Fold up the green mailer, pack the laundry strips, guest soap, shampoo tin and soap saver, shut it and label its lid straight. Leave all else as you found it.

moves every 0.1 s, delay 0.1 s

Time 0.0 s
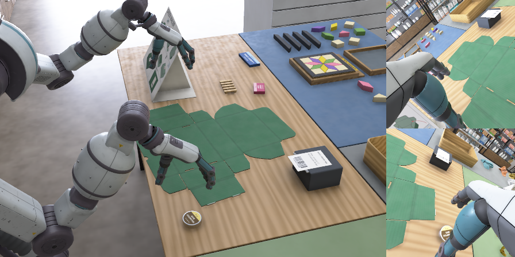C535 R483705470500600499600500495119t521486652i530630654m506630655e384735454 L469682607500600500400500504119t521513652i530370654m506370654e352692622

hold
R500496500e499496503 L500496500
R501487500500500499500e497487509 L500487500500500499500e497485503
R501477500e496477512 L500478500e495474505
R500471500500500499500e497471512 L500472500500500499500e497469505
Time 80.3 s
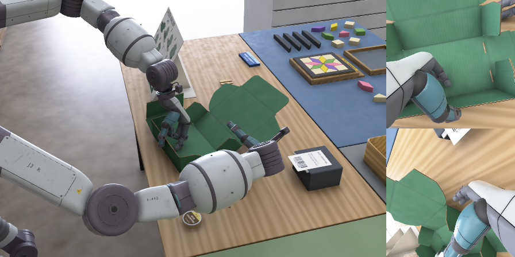C535 R527711522451503587534593516119t522476646i530640647m506641648e442678416 L468726540467576444437438453036t521482653i522406654m509446593e386618622

Lt499499500i501458495
Li501457494
Li501457494
Li500456494
Li501457494
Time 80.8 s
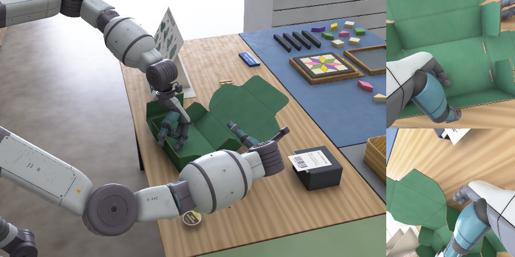C535 R527710522451503587534593516119t522476646i530640647m506641648e442678416 L468726540467576444437438453037t521483653i522405654m509446593e386618622

R499504510 Lt500499499
R493504523500499499500
R489504532501499498500
R489504533501499498500 Lt500499500
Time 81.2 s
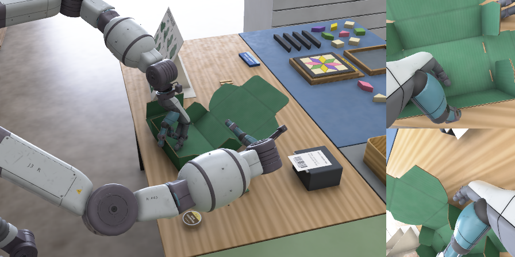C535 R525711526451503587535592516119t522476646i530640647m506641648e442679418 L468726540467576444437438453037t521483653i522405654m509446593e385618622

R489505522501498494500e496506501
R489505508502496489500
R488505499503495486500
R488505498504494485500
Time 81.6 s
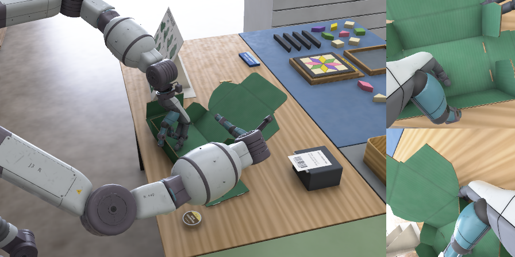C535 R518711536448507585543588520119t522476646i530640647m505641648e440682418 L468726540467576444437438453038t521484653i522405654m509446593e385618622

R488505499504496485500i500500501
R487506499504498485500
R485506498504499484500i501499501
R485506497504499484500i500498501
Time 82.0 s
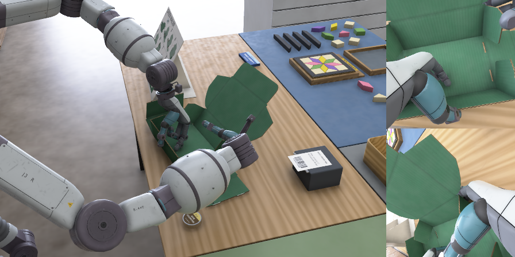C535 R512713534445515582561574527119t522476646i530642647m505641648e434687411 L468726540467576444437438453038t521484653i522405654m509446593e385618622

R485506498503499485500i500497501 Lt501498500
R486507498503500485500 Lt501497501
R487507499503500484500 Li500457494
R488508500502499484500i500498501e484508484
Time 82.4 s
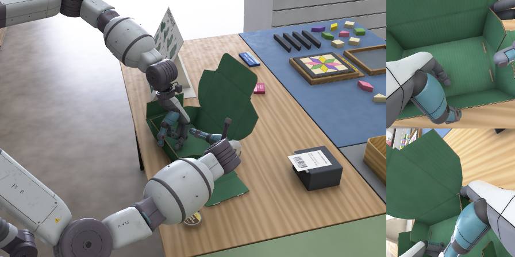C535 R504715532450526583579552531119t522476646i530640648m505641648e424693401 L468726540467576444437438453038t521484653i522405654m509446593e385618622

R489508499502500485500
R489508499502501485500
R488509498503502484500
R489510497505504485500
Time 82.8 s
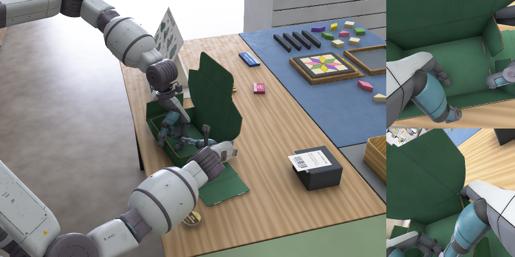C535 R500717531457534584589534532119t522476646i530641647m505641648e418696396 L468726540467576444437438453038t521484654i522404654m509446593e385618623

R493514497504503490500i500495502 Lt501497499
R496521499501502495500
R498519501500501499500i499491504
Ri498491504
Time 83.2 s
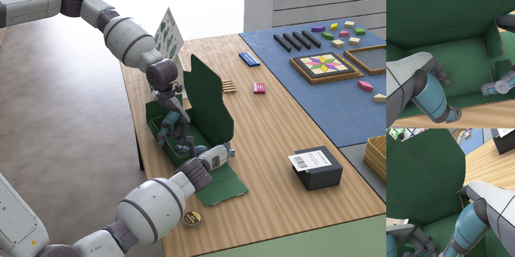C535 R497721530466535587594517530119t523476646i532644646m505641648e411700393 L468726540467576444437438453037t522482653i522404654m509446593e385618622

Rt496500500 Lt499502500
Ri497490504
Rt494501499i496490504 L501513502t499500500i499469498
L499502501t500495500i499494501e499497501
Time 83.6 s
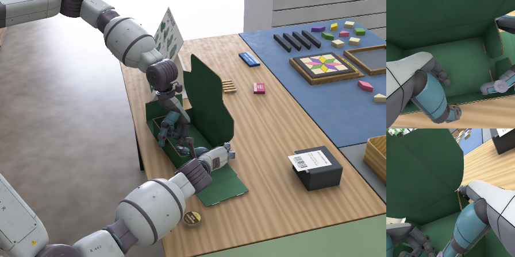C535 R498722529466537586594518530119t525475646i532642646m505641648e411700393 L468726540467576444437438453036t522482653i522405654m509446593e385619622

Rt494501499i496490504 L495485499t500492500i500504501e496487505
R496511502t493501500i496491504 L496466499t500489501i500510501e493479508
Rt492501500 L498451499t500497500i500507500m500500499e492473508
Rt491501500 L497448508t500502500m500499500e487472511
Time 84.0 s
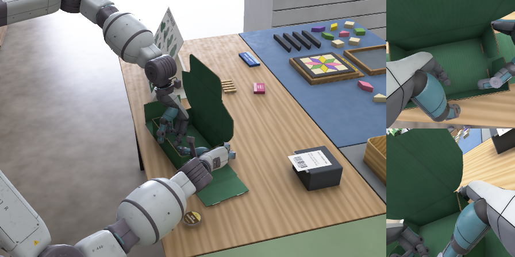C535 R498723529466538586594519529119t525476646i530637649m505641648e412700392 L466719540466575444437437454028t521475653i522407655m509446593e384614624

Ri499497501 L494454521500499501500t500501500i500502500e479475517
Rt493501500i499498500 L490460531500494501500t500497500i501505500m500500501e472477521
Ri499499500 L486462535501488502500e466476523
Ri500501499 L484465537501483502500t501493499i501508499m500500499e464477522
